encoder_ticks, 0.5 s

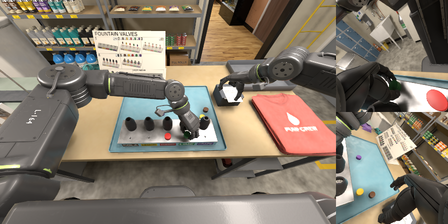R joints 122 74 -122 117 92 -49 9, 486 -266 175, 0 0 -100, 83 56 0, 65, tips 12 0 104, 20 78 106, 6 78 105, -8 34 56, -18 33 50. L joints 89 14 -102 99 120 -56 -61, 351 -87 76, -1 0 -100, 69 73 0, 20, tips 13 -24 104, 20 -57 105, 5 -57 105, -8 -35 47, -18 -35 43. Torso joints 666. Base. Head -1 53. Camera 128 -3 528, 60 -1 -80, -2 -100 0
3439,2886,664,3382,3092,1491,2156,65,12,0,104,20,78,106,6,78,105,-8,34,56,-18,33,50,3065,2207,884,3179,3413,1413,1355,20,13,-24,104,20,-57,105,5,-57,105,-8,-35,47,-18,-35,43,666,0,0,2048,2032,2651

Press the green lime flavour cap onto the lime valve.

3439,2886,663,3382,3092,1491,2156,66,12,0,104,20,79,105,6,79,105,-8,34,56,-18,33,50,3053,2205,878,3174,3403,1420,1350,5,14,-37,100,19,-50,103,5,-50,102,-8,-35,47,-18,-35,43,666,0,0,2048,2032,2651
